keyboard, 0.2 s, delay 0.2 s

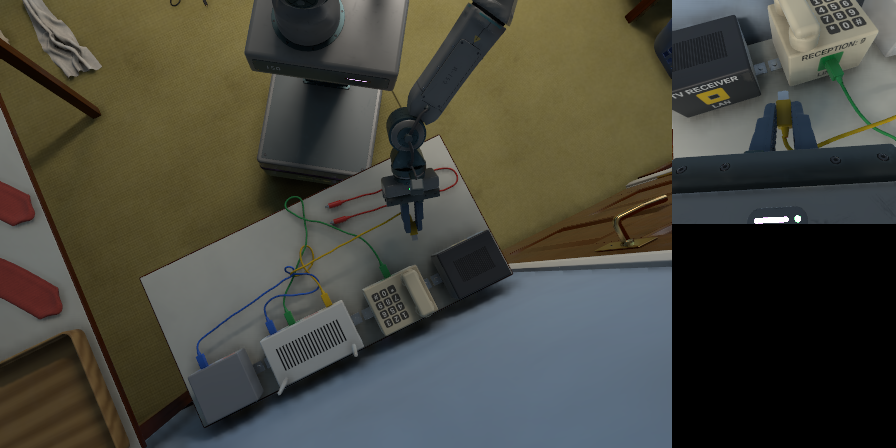R 164 998 115, 15 64 -75, -98 -1 -20, 15. Camera 1938, 0 99 12, 100 0 0

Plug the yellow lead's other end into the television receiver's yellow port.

> d31 f13 q5 x15
